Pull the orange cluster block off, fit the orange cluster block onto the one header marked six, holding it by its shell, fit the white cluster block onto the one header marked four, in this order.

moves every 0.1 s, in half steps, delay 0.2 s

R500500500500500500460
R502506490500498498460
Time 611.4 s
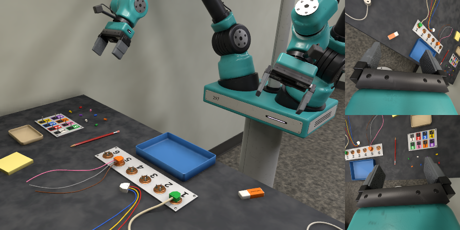C525 R447572516459573445425507566094 L567576430455573449411472537094

R508516473501498496460
R513532450502496492464
R517544428504494491500
R520552414506494489500
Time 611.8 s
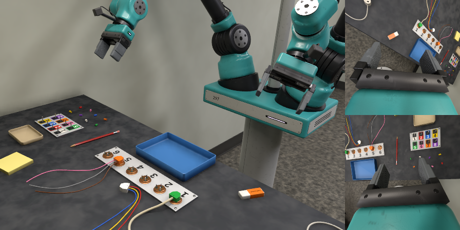C525 R448575511462575445424509564062 L567576430455573449411472537094

R521554412508496491500
R523554413508498493500
R522552415507498495500
R521552412507500497500
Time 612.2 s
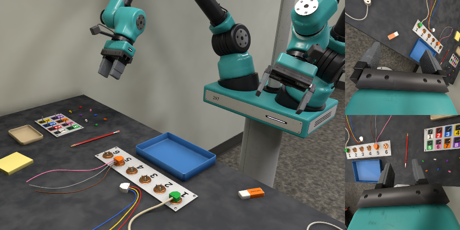C525 R453587492469580448423511562044 L567576430455573449411472537094

R518552414506502499500
R519554412506502501500
R518552414505504503500
R519552410505506505500
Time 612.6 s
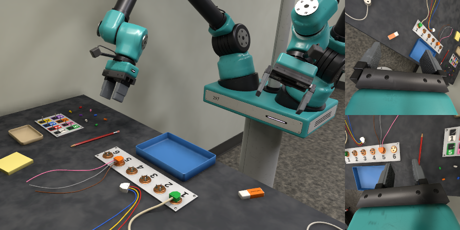C525 R457599473470582452423509563044 L567576430455573449411472537094

R519550412503506507500
R518550414500508508500
R516550415500508510500
R513542427498508510500
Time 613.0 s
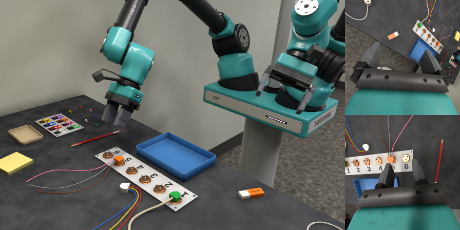C525 R461610454464582456426504567044 L567576430455573449411472537094

R510528451498506508500
R506514473499504506500
hold
R500500498
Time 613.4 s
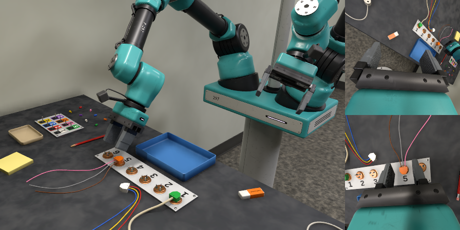C525 R464618442458580457429500570044 L567576430455573449411472537094

hold
hold
R498508502
R498524502
R500532500
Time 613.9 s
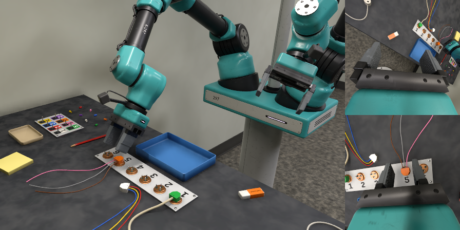C525 R464619442457579457429500570044 L567576430455573449411472537094

R500530500502498500500
R500526500
R500524500
R500516500
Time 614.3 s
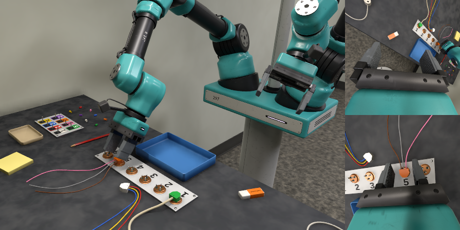C525 R463625442458580457428499570044 L567576430455573449411472537094

hold
hold
R500500500500500500466
hold
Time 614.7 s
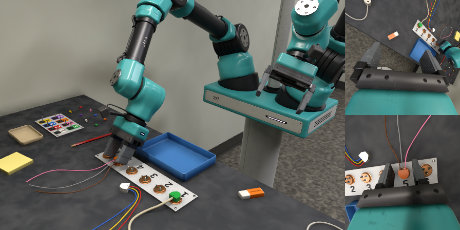C525 R463627442458580457428499570044 L567576430455573449411472537094

hold
R500502500
hold
hold
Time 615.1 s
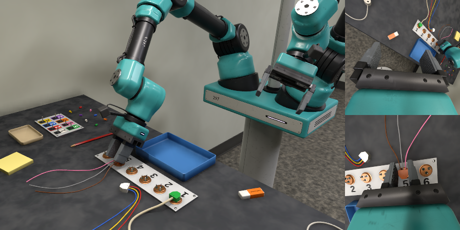C525 R463627442458580457428499570025 L567576430455573449411472537094

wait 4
R500494500
R500488500498502498500
R500486500493502492500
R500486500491500492500
R500484500503500505500
R500484498513500515500
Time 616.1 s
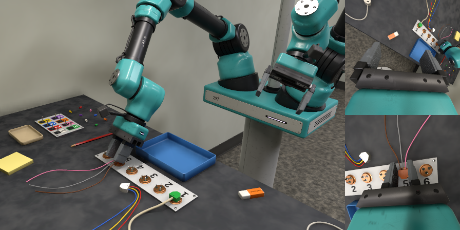C525 R463627442460580455429503570024 L567576430455573449411472537094

R500484500501500504500
R500484500486500489500
R500484500497500497500
R500484500514500513500
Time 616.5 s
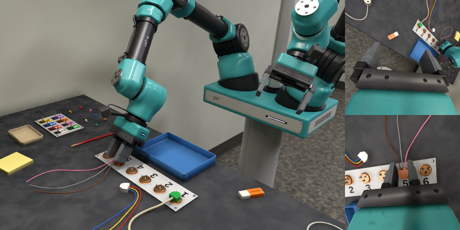C525 R463626442458580456428501570024 L567576430455573449411472537094

R500484500503500505500
R500484500486502489500
R500484500497500497500
R500482500512500513500
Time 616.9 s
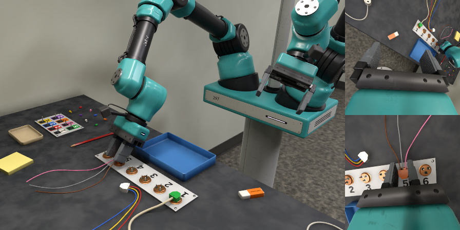C525 R463626442458580457428500570024 L567576430455573449411472537094

R500482500506500509500
R500482500495500497500
hold
R500494500497500497500
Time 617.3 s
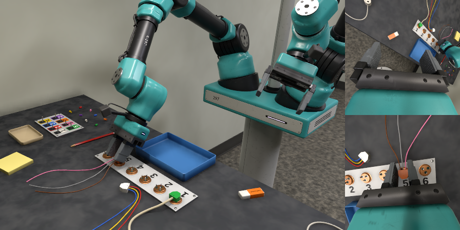C525 R464625442456580459428497570024 L567576430455573449411472537094

hold
hold
hold
hold
